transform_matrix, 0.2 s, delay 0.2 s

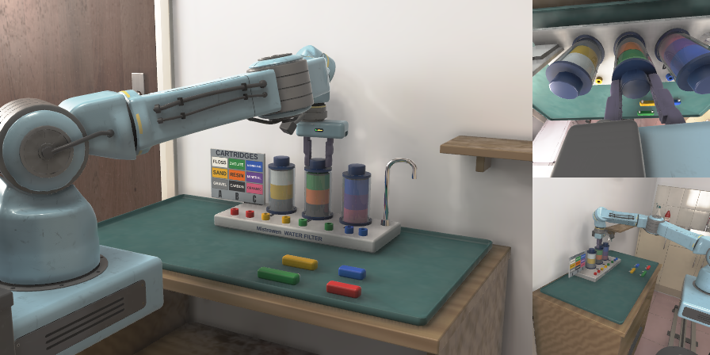R 742 -61 159, 1 0 -100, 16 -99 0, 35. Base. Camera -559 -722 445, 84 50 -22, 51 -86 0
matrix: 0.988 0.155 0.008 0.742 0.155 -0.988 0.004 -0.061 0.008 -0.002 -1.000 0.159; gripper: 0.035
base: 0.000 0.000 0.000

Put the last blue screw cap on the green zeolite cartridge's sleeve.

matrix: 0.778 -0.628 0.008 0.756 -0.628 -0.778 -0.004 -0.065 0.008 -0.002 -1.000 0.158; gripper: 0.029
